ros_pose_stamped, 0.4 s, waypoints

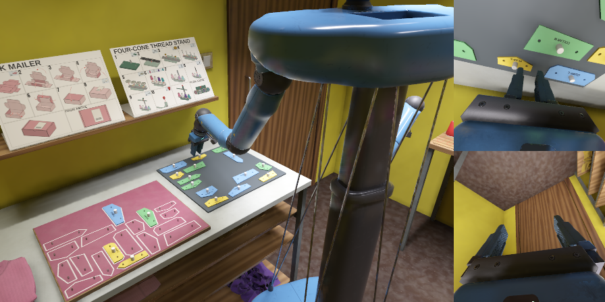R 341 -490 173, 57 0 -82, 0 100 0, 94. L 654 350 65, 29 15 -94, -45 90 0, 26. Base. Camera -814 637 846, 85 -26 -46, -30 -95 -2
right_pose: {position: {x: 0.3407, y: -0.4901, z: 0.1726}, orientation: {x: -0.001, y: 0.955, z: -0.001, w: 0.296}}
right_gripper: {position: 0.0940}
left_pose: {position: {x: 0.6541, y: 0.3504, z: 0.0651}, orientation: {x: -0.225, y: 0.960, z: 0.040, w: 0.163}}
left_gripper: {position: 0.0257}
base: {forward: 0.0000, left: 0.0000, turn_left: 0.000}

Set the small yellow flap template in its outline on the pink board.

left_pose: {position: {x: 0.6839, y: 0.3280, z: 0.0566}, orientation: {x: -0.184, y: 0.966, z: 0.033, w: 0.176}}
